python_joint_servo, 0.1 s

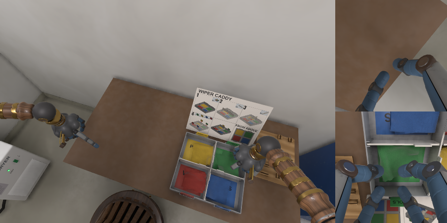R joints 76 85 -121 95 81 -60 -22, 568 -557 155, 0 0 -100, 71 71 0, 42, tips 0 -31 179, 30 0 179, 0 30 179, -31 0 179. L joints 75 79 -126 129 53 -68 49, 455 321 167, 8 -2 -100, -96 27 -9, 16, tips 0 18 179, 146 0 158, 0 -18 179, -146 0 157. Torso joints 589. Base. Camera 257 -259 1090, 45 15 -88, 31 -95 0
right.servo_j([1.322, 1.475, -2.112, 1.663, 1.408, -1.041, -0.375])
right.gripper.move(0.042)
right.move_thumb(0.000, -0.031, 0.179)
right.move_index(0.030, 0.000, 0.179)
right.move_middle(0.000, 0.030, 0.179)
right.move_ring(-0.031, 0.000, 0.179)
left.servo_j([1.314, 1.378, -2.202, 2.252, 0.921, -1.178, 0.849])
left.gripper.move(0.016)
left.move_thumb(0.000, 0.018, 0.179)
left.move_index(0.146, 0.000, 0.158)
left.move_middle(0.000, -0.018, 0.179)
left.move_ring(-0.146, 0.000, 0.157)
torso.move(0.589)
base.move(0.000, 0.000, 0.000)

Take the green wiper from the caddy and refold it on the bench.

right.servo_j([1.310, 1.456, -2.117, 1.642, 1.395, -1.034, -0.375])
right.move_index(0.031, 0.000, 0.179)
